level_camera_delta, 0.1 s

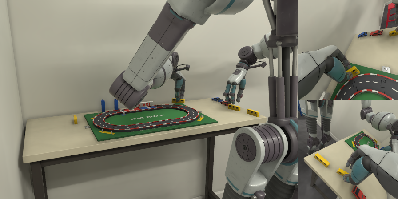R 453 369 1413, 0 100 0, -80 0 -60, 31, tips 21 32 153, 30 83 154, 6 84 155. L 158 367 1466, 0 100 0, -39 0 -92, 8, tips 22 -43 153, 30 -72 154, 6 -71 155. Base. Camera 418, 0 25 97, 100 1 0

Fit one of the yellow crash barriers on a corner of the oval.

R500500500500500500499t500501500i500500500m500499499 L500504500502503500492t502482494i499511496m501507497 B500500500
